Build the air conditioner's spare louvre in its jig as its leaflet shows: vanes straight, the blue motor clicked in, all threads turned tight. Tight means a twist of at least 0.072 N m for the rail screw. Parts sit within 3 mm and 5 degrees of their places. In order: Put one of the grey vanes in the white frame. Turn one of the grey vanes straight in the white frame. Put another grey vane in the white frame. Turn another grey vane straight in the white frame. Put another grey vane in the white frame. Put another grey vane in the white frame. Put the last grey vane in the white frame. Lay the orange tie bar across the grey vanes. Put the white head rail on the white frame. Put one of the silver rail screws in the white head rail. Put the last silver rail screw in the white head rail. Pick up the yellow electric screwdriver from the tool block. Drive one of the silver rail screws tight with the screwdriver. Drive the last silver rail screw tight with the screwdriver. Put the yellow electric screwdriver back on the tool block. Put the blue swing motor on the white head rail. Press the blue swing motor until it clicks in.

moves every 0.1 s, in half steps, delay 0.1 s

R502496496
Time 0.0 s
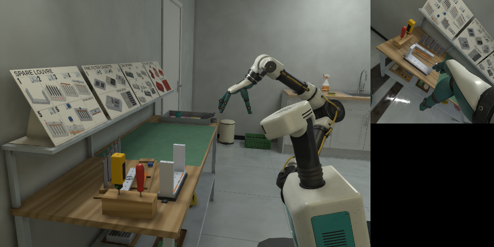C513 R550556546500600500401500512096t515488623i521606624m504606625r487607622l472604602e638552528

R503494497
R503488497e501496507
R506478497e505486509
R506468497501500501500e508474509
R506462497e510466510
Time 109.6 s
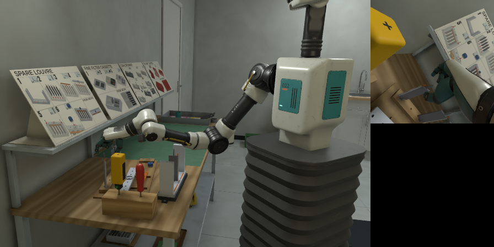C513 R417599526460589522410466474032t515514624i515579625m506543574r490541566l479539560e530588546

R494488503489536494500
R494490503489538494500
R494488503489538494500
R496490504489536494500
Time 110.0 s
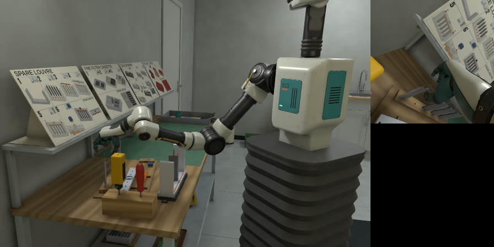C513 R416597527472593523405470505032t515514624i515579625m506543574r490541566l479539560e524585536

R496488504490538493500
R497490506490538493500
R497488503489536494500
R498490504489536494500
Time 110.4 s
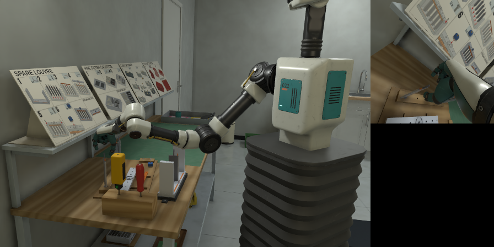C513 R415596528483596521408476532032t515514624i515579625m506543574r490541566l479539560e519580529

R498490504489538494500
R498490504489538494500
R498490504489538494500
R500490506489538494500
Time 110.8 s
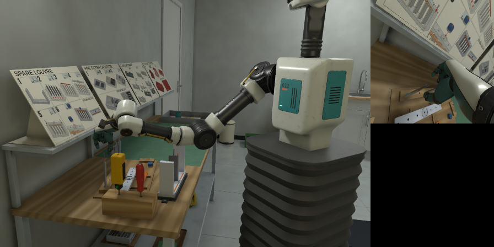C513 R414595529492598516419484557032t515514624i515579625m506543574r490541566l479539560e513574524

R501490504490538493500
R503490506490536493500
R503488506490536496500
R503490506490534496500
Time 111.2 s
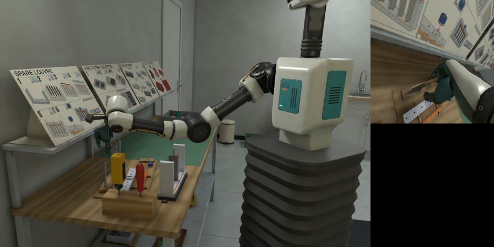C513 R414594530500600510436492577032t515514624i515579625m506543574r490541566l479539560e507565520

R503490506490530496500
R504496504493522496500
R504502502496516498500
R504508499499510499500
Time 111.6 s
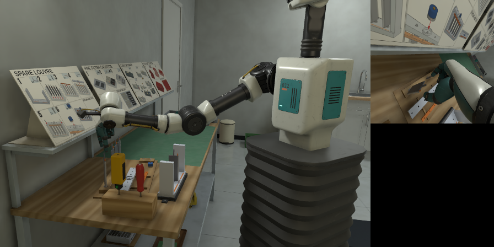C513 R414594531504600504452499588032t515514624i515579625m506543574r490541566l479539560e503559518

R503510500
R503506500
hold
hold
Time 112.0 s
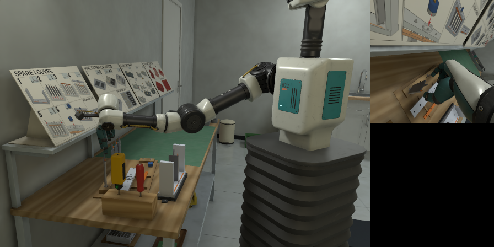C513 R414596531505600503455499589032t515514624i515579625m506543574r490541566l479539560e503558518

hold
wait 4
R504490499499508501500
R504484499497516500500
R503492497
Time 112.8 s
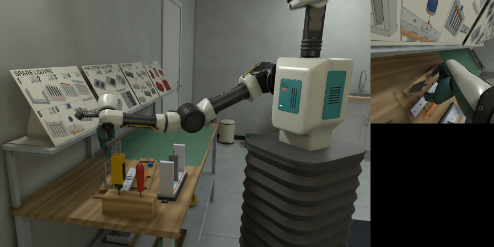C513 R414595531504600502458500591032t515514624i515579625m506543574r490541566l479539560e503558518

R501504499
R503508500
R503500500
hold
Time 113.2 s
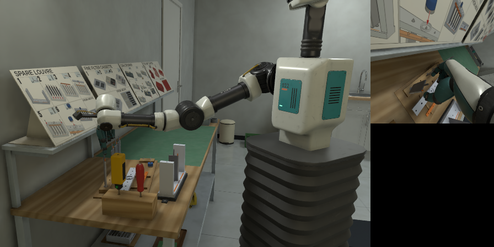C513 R414596531505600502461501592032t515514624i515579625m506543574r490541566l479539560e502555517

R506496500
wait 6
R504496502
hold
hold
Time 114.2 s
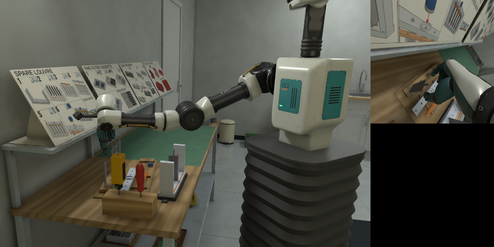C513 R414596531505600502461500592032t515514624i515579625m506543574r490541566l479539560e502555517

hold
R503514500501502501500
R501532499501504501500
R503542497
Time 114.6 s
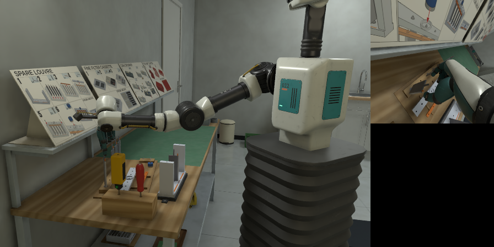C513 R414600531505600502462500593032t515514624i515579625m506543574r490541566l479539560e502555517

R503536497
R504530499
R504522499
hold
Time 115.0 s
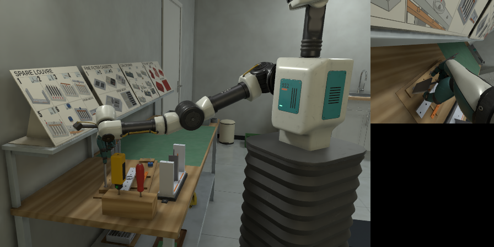C513 R414607531505600502463500593032t515514624i515579625m506543574r490541566l479539560e502555516

R504500499
hold
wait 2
R506494497
hold
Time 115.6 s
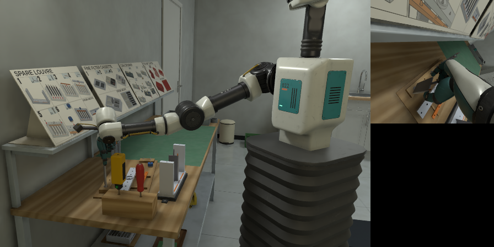C513 R414608531505600502463500593032t515514624i515579625m506543574r490541566l479539560e502555516

hold
R506496500
hold
hold
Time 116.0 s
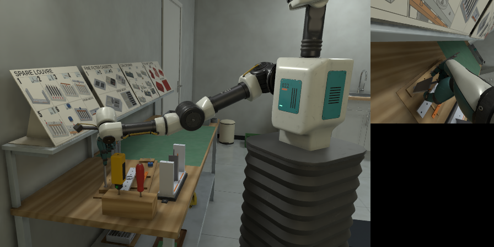C513 R414608530505600502463500593032t515514624i515579625m506543574r490541566l479539560e502555516

hold
Rt500505500i500495500
hold
Rt500505500
Rt500499500i499500500
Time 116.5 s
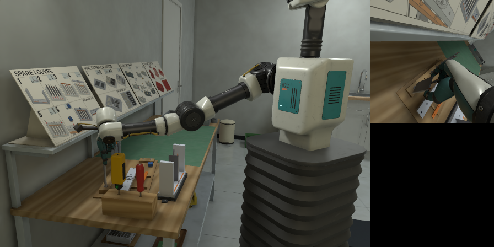C513 R414608531505600502463500593028t515517624i515576625m506543574r490541566l479539560e502555516

Rt500506499i500494499m500500499r500500499l500500499
Rt501512498i501487498m500500497r500500497l500500497
Rt501517497i502483497l501500497
Rm500500497r500500497
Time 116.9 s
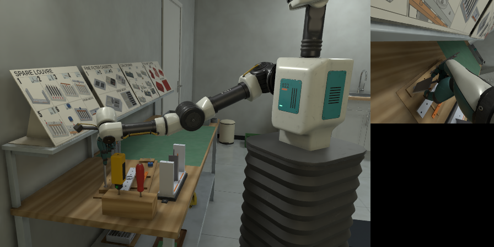C513 R414608531505600502463500593026t515518624i515574625m506543572r490540564l479539558e502555516

Rt501518497i502483497m500500497r500500497l501501497
Rm500500497
Rm500500497r500500497
Rm500500497r499500497l500500498
hold
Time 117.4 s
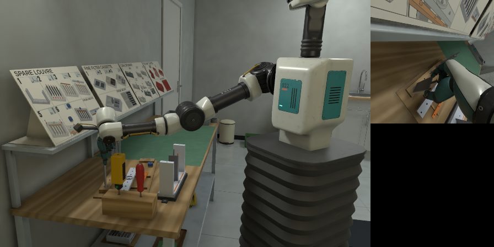C513 R414608531505600502463500593025t515519624i515574625m506543568r491540560l479540554e502555516

Rt501513498i502487498m500500498r500500498
Rt500504499i500496499m500500501r500500501l500500501
Rt500499500i500501500
Rt500497500i500503500
Rt500497500
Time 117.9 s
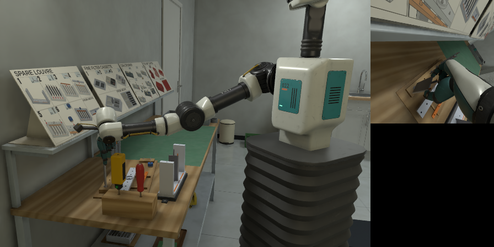C513 R414608531505600502463500593028t515517624i515576625m506543567r490540560l479540554e502555516

Ri500502500
Rm500500501r500500501l501500501
Rm500500504r500500502l500500502
Rm500500505r500501504l500500503
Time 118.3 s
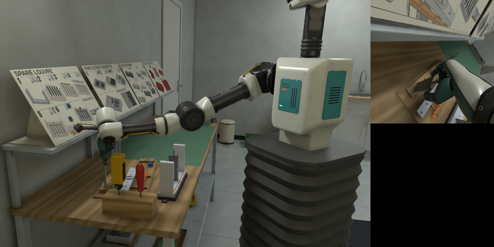C513 R414608531505600502463500593031t515515624i515578625m506543568r490540561l479540555e502555516

Rm500500505r500500504l500500503
Rr500500502
Rm500500502r500500502l500500502
hold
R501496499
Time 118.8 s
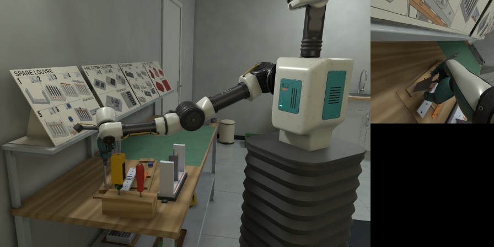C513 R414608531505600502463500593031t515515624i515578625m506543574r490541565l478540559e502555516

Rr500500501l501499501
hold
hold
hold
R507496502496500510500
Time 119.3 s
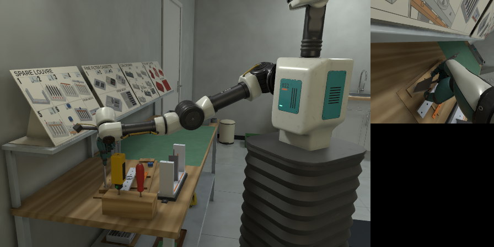C513 R414608530505600502463500593031t515515624i515578625m506543574r490540566l479539560e502554515

R508496503492498518500
R510496504494496517500
R507494502497498508500
hold
